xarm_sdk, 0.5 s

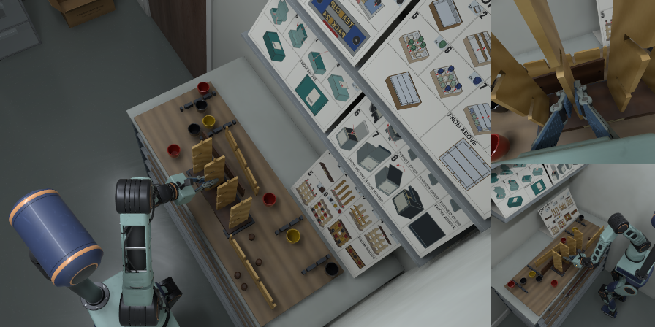R 460 307 110, 87 0 -50, 0 -100 0, 7. Base. Camera 92 -285 1744, 28 32 -90, 84 -54 7
arm.set_servo_cartesian([460.4, 307.4, 110.3, -179.6, -60.1, -0.6])
arm.set_gripper_position(44)
base.move(0.0, 0.0, 0.0)

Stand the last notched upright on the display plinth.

arm.set_servo_cartesian([460.7, 307.3, 105.1, -179.5, -60.1, -0.7])
arm.set_gripper_position(0)
base.move(-0.2, 0.1, 0.0)
